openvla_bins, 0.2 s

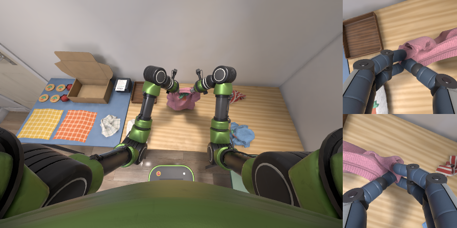R 157 -151 765, 1 -7 100, 92 -39 -3, 0, tips 0 -12 145, 12 -1 144, -12 -1 146. L -5 -151 766, -1 -7 100, 92 39 4, 0, tips 0 10 143, 12 1 144, -12 0 145. Base. Head 0 63. Camera 943, 0 -45 -89

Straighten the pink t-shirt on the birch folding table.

128 109 122 136 130 120 0 128 128 128 128 128 128 128 128 128 127 110 122 136 126 136 0 128 128 128 128 128 128 128 128 128 128 128 128 128 128
